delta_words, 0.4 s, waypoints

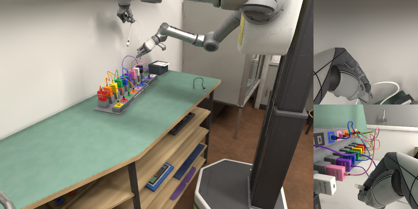R -147 367 1381, -83 55 6, -12 -9 -99, 0, tips 17 44 134, 19 53 135, 7 47 77, -11 44 69. L -163 147 1357, 39 82 42, 74 0 -67, 0, tips 19 -48 124, 19 -59 125, 7 -48 68, -11 -47 60. Base. Camera 1373, -2 48 88, 100 4 0

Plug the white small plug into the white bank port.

R left 5 down 13 near 3 tipnear 1 cw 4 tipright 8t504537480i508466479m500500496r500501495 L left 3 down 8 near 3 open 1t505468478i507530477m500500500r500500500 B500500500
